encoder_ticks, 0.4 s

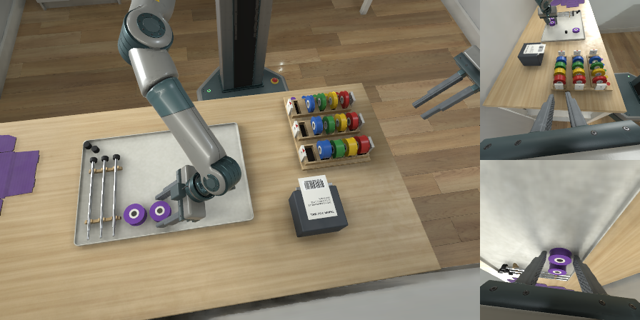R joints 90 20 -120 50 -105 91 -54, 775 -420 21, -4 -67 -74, 100 -5 0, 66. L joints 92 57 -91 79 -51 71 -67, 682 314 166, 9 -66 -74, -99 -12 -1, 28. Torso joints 657. Base. Camera 1021 -265 786, -42 10 -90, 20 98 2
3073,2276,681,2617,850,3079,1436,66,3094,2698,1007,2951,1466,2854,1281,28,657,0,0,2048

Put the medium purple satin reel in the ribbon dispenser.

3072,2273,681,2612,851,3080,1433,45,3094,2698,1007,2951,1466,2854,1280,28,657,0,0,2048
